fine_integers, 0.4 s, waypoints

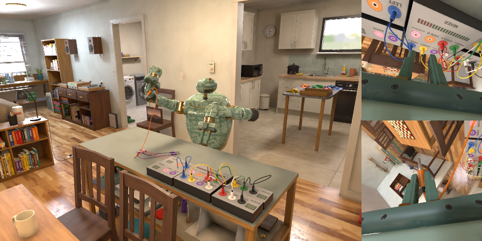R 670 -171 495, 81 27 -52, -59 42 -69, 13. L 679 208 212, 56 -4 -83, 9 100 1, 27. Base. Camera 1964 737 758, -85 -45 -28, -46 89 -3
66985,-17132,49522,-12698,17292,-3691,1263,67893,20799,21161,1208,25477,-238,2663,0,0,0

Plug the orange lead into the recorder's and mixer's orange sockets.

67027,-16935,59102,-11724,14756,-3658,44,67883,20810,21168,1203,25469,-224,2663,-4,-2,-5
